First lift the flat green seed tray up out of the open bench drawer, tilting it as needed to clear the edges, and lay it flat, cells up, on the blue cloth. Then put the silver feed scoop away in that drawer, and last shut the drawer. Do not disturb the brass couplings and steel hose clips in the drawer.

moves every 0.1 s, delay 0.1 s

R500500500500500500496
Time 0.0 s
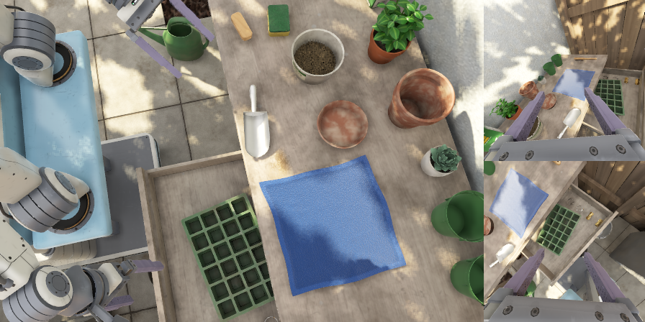C576 R450691234532595500434522428080e384609287 L476658337571547448433524430080e360608363

R506504497500498498500
R516510493500495496491
R528520488501491493500
R540529483501486490493
R546536481500483488500
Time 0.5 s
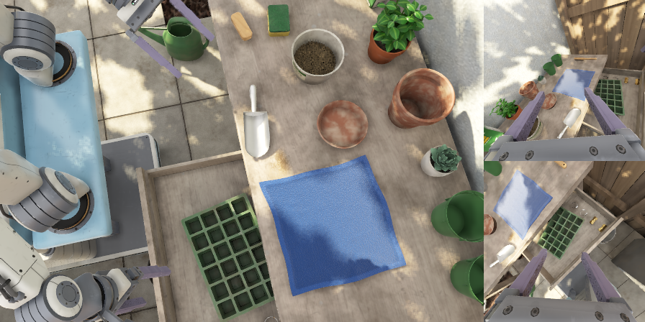C576 R457696230538592504442527423063e391607279 L476658337571547448433524430080e360608364

R549542480499481486493
R548545483499481486500
R545548485498480486494
R542551488497480486500
R537554491496480486495
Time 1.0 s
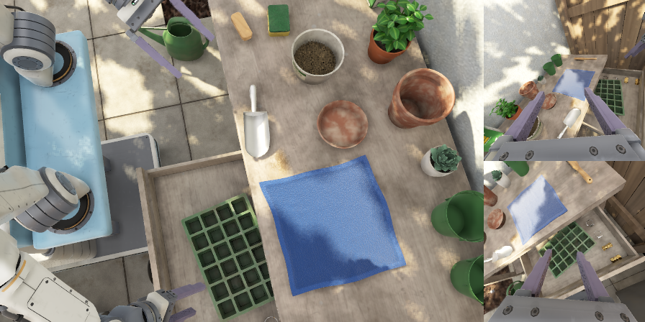C576 R477715223552584516472534410050e411611255 L476658337571547448433524430080e360608364

R532557496496480487500
R527560500495480487491
R521562506493480488500
R515565511492480488500
R507566516490481489500
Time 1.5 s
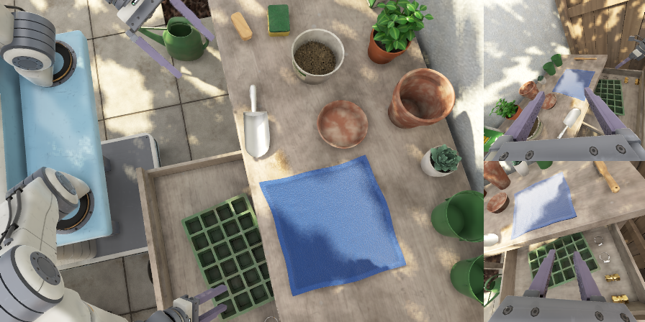C576 R488740224560576526505529404036e429627233 L476658337571547448433524430080e360608364

R501566520489482490500
R494565524488483492500
R488564527488484493500
R483560529488486494500
R480556529489488494500
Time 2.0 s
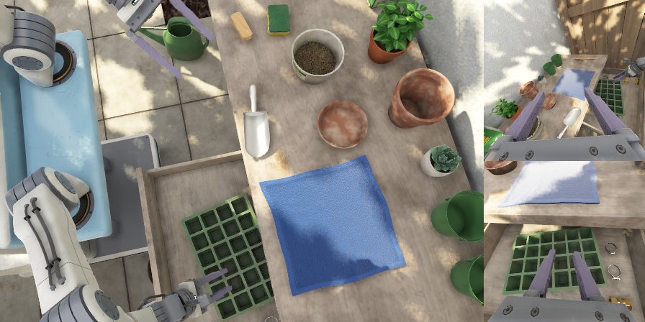C576 R486767233562573529531512406036e442648220 L476658337571547448433524430080e360608364

R482546525490490495500
R484535520492493497500
R490522513494496498500
R494511507
hold
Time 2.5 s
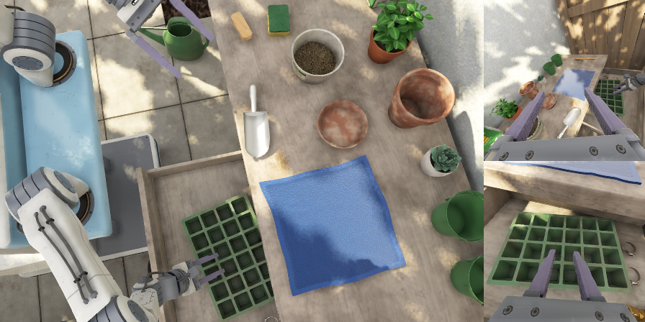C576 R481781241563573527540500408036e447662216 L476658337571547448433524430080e360608364

hold
hold
R500501500
R504508502
R508517504
R512524506
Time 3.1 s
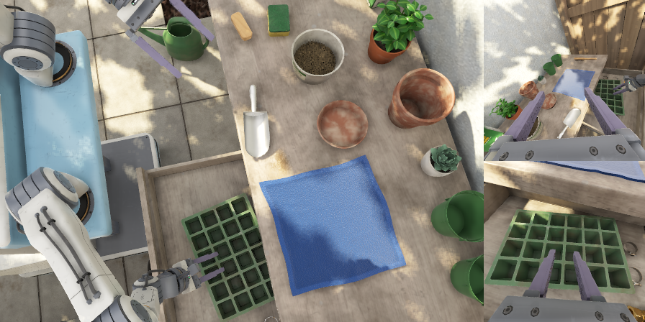C576 R481784242563573527540500408036e449665217 L476658337571547448433524430080e360608364

R512527507500499500500
R511525506
R508522504
R507519503
R505516502
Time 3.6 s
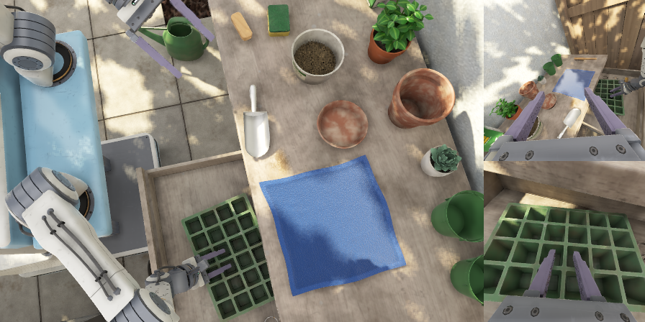C576 R486794244562573528541500409036e454675218 L476658337571547448433524430080e360608364

R503511502
hold
hold
R500500500500500500471
hold
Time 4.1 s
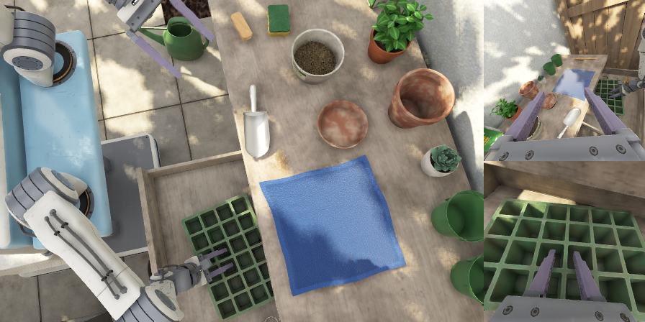C576 R487797244562573528541500409028e455678219 L476658337571547448433524430080e360608364

hold
hold
hold
R500500500500500500497
R500500500500500500504
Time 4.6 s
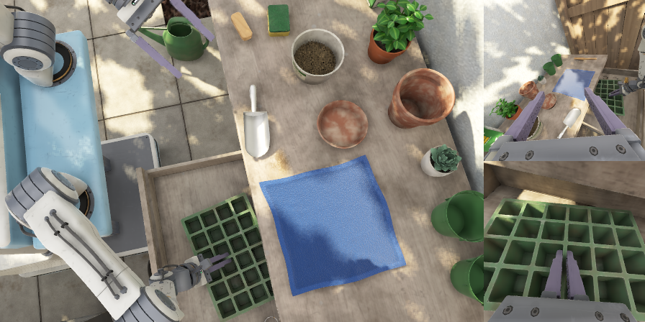C576 R487797244562573528541500409007e455678219 L476658337571547448433524430080e360608364

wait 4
R498490500500501500500
R494481499500503500500
R483474496500508500500
R472473494500512500500
R467468490500514500500
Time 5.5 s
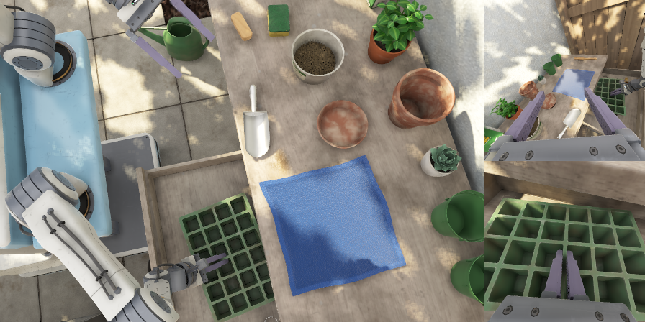C576 R482790244564573523534500406007e452672218 L476658337571547448433524430080e360608364

R469461486500513500500
R480452483500509500500
R491445481
R500440481
R503438481
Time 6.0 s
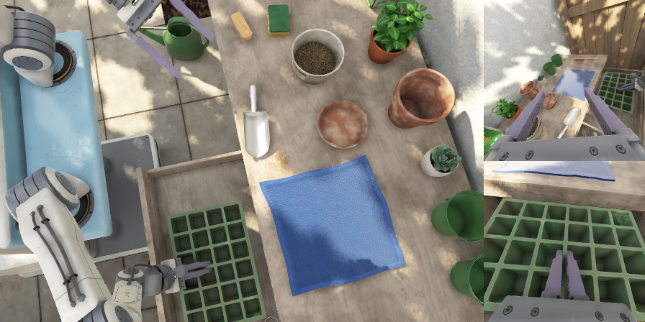C576 R474770237566573515522500402007e440651217 L476658337571547448433524430080e360608364

R504440482
R504445483
R503456487
R502468490
R502482494
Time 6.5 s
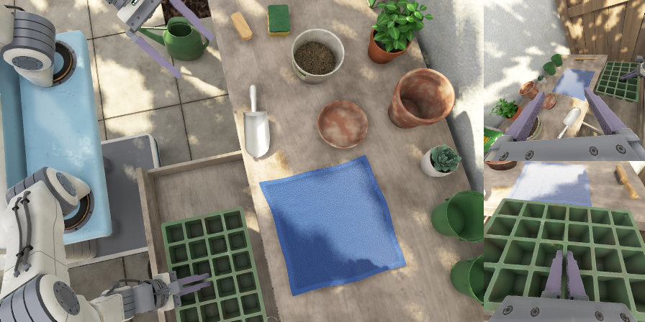C576 R475749231566573515522500402007e428629228 L476658337571547448433524430080e360608364

hold
hold
R500499500
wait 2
R510500506
R523500512
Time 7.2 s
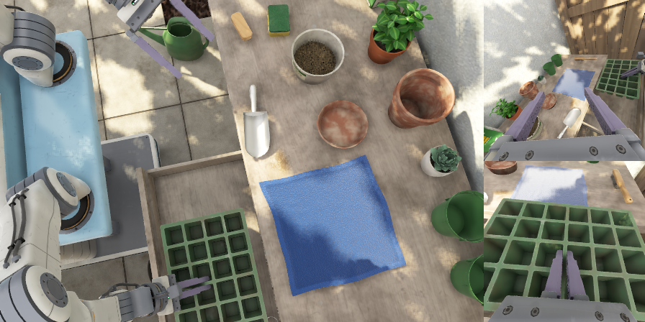C576 R476747230566573515522500402007e427628230 L476658337571547448433524430080e360608364

R539500520
R551499525
R559498529500499499500
R562498531
R563499531
